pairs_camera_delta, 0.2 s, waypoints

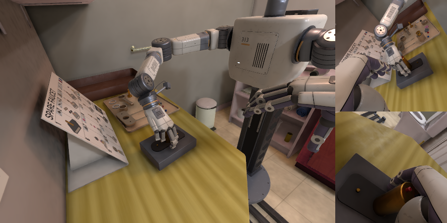R -6 106 589, 6 84 54, 62 39 -68, 62, tips 15 8 124, 24 85 126, 6 86 125, -10 40 63, -21 39 58. L 221 27 298, -17 69 70, 69 59 -42, 96, tips 15 12 123, 21 -106 124, 4 -106 125, -13 -107 122, -28 -104 102. Base. Camera 1314, -6 -84 -54

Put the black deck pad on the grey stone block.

R: position x=-1 y=-17 z=-11 thumb thumb_x=+0 thumb_y=+0 thumb_z=+0 index index_x=+0 index_y=+0 index_z=+0 middle middle_x=+0 middle_y=+1 middle_z=+0 ring ring_x=+0 ring_y=+0 ring_z=+2 little little_x=+0 little_y=-1 little_z=+1
